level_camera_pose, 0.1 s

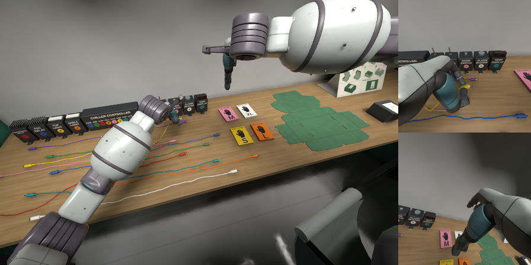R 116 287 601, 4 94 35, 12 -35 93, 85, tips 21 -14 152, 22 129 153, 9 54 93. L -105 544 587, 42 89 19, 50 -6 -86, 0, tips 24 -43 133, 27 -71 135, 8 -56 79. Base. Head -27 47. Camera 656, 0 73 68, 100 0 0
R529572400504594535512465593085t500500500i500500500m500500500 L474636397542589519550494414000t500500500i500500500m500500500 B500500500 E500500

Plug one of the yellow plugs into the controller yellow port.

R529572400504594535512465593086 L464627396541588524564491424000t502491496i501507496
